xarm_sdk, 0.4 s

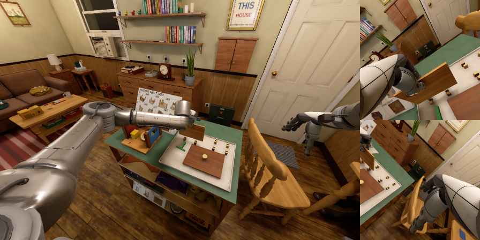R 535 -345 345, 0 0 -100, 100 0 0, 104, tips 9 -10 133, 25 112 135, 7 113 135, -11 113 131. L 751 62 167, 8 -2 -100, -98 20 -9, 0, tips 17 -43 134, 18 -58 136, 7 -49 68, -12 -47 60. Base. Head 11 37. Camera 142 15 676, 78 16 -61, 20 -98 0
right.set_servo_cartesian([534.9, -344.6, 345.0, -179.9, -0.1, 90.0])
right.set_gripper_position(850)
right.move_thumb(8.8, -10.0, 133.1)
right.move_index(24.9, 112.2, 134.9)
right.move_middle(6.5, 112.7, 135.3)
right.move_ring(-11.4, 113.1, 131.3)
left.set_servo_cartesian([751.3, 61.9, 167.4, -175.1, -0.1, -101.7])
left.set_gripper_position(0)
left.move_thumb(17.2, -42.6, 134.1)
left.move_index(18.0, -58.3, 135.7)
left.move_middle(7.2, -48.6, 68.1)
left.move_ring(-11.6, -47.0, 60.2)
base.move(0.0, 0.0, 0.0)
head.move(11.4, 37.2)

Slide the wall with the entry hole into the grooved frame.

right.set_servo_cartesian([534.7, -344.6, 345.1, -179.9, -0.1, 90.0])
left.set_servo_cartesian([747.7, 73.6, 178.9, -175.0, -0.1, -101.7])
left.move_thumb(20.2, -68.3, 123.0)
left.move_index(22.7, -31.5, 122.6)
left.move_middle(7.2, -48.6, 67.9)
left.move_ring(-11.6, -47.1, 60.2)
head.move(11.3, 37.3)
